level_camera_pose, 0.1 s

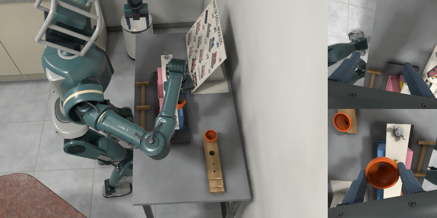R 5 1136 786, 1 100 -1, -95 1 -31, 55. L -183 1136 1238, 0 100 0, 100 0 1, 80. Base. Camera 1378, -4 84 55, 100 5 0
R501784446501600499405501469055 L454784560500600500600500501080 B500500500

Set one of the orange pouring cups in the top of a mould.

R494784454500600500405500469045
